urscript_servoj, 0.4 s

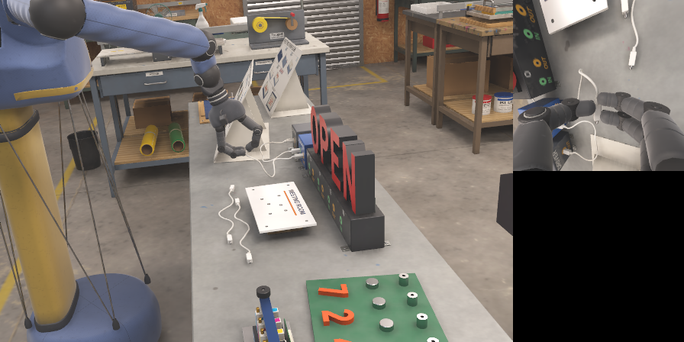R joints 95 73 -115 117 -56 -22 -39, 684 -490 92, 35 -2 -94, -91 22 -34, 4, tips 0 -16 158, 15 7 160, -15 14 160. Torso joints 851. Base. Camera 569 -2105 673, 8 93 -37, 99 -12 -8
servoj([1.6562, 1.2669, -2.0101, 2.0348, -0.9751, -0.3902, -0.6784])
rq_move(249)
set_thumb([0.000, -0.016, 0.158])
set_index([0.015, 0.007, 0.160])
set_middle([-0.015, 0.014, 0.160])
set_torso([0.851])
set_base([0.000, 0.000, 0.0000])

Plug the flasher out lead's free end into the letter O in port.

servoj([1.5600, 1.2017, -1.9325, 1.7226, -0.8655, -0.0347, -0.2504])
rq_move(255)
set_thumb([0.000, -0.002, 0.150])
set_index([0.015, -0.004, 0.153])
set_middle([-0.015, 0.002, 0.153])
set_base([0.000, 0.000, -0.0002])
